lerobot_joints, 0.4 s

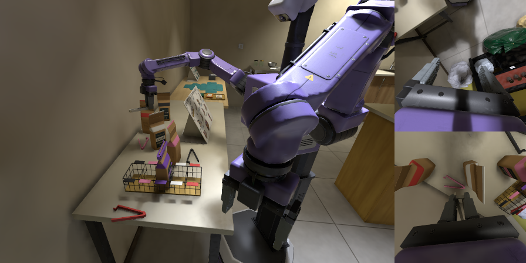R joints 133 53 39 78 -35 -94 16, 572 -418 1072, 6 2 -100, -41 91 -1, 21. L joints 170 11 -21 104 14 -74 32, 442 420 1136, 0 0 -100, -51 86 0, 94. Torso joints 785. Base. Camera 610 603 1440, -27 -84 -47, -96 29 2
{"right_j1.pos": 132.8, "right_j2.pos": 52.9, "right_j3.pos": 39.3, "right_j4.pos": 77.8, "right_j5.pos": -34.5, "right_j6.pos": -93.8, "right_j7.pos": 15.6, "right_grip.pos": 22, "left_j1.pos": 169.5, "left_j2.pos": 10.9, "left_j3.pos": -21.2, "left_j4.pos": 103.7, "left_j5.pos": 13.8, "left_j6.pos": -73.7, "left_j7.pos": 31.7, "left_grip.pos": 100, "t1.pos": 784.8, "forward.pos": 0.0, "left.pos": 0.0, "turn_left.pos": 0.0}

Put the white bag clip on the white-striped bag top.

{"right_j1.pos": 144.4, "right_j2.pos": 68.2, "right_j3.pos": 34.9, "right_j4.pos": 98.2, "right_j5.pos": -43.9, "right_j6.pos": -95.2, "right_j7.pos": 23.9, "right_grip.pos": 12, "left_j1.pos": 169.1, "left_j2.pos": 11.1, "left_j3.pos": -21.2, "left_j4.pos": 103.5, "left_j5.pos": 13.7, "left_j6.pos": -73.5, "left_j7.pos": 31.6, "left_grip.pos": 100, "t1.pos": 785.7, "forward.pos": 0.0, "left.pos": 0.0, "turn_left.pos": 0.0}
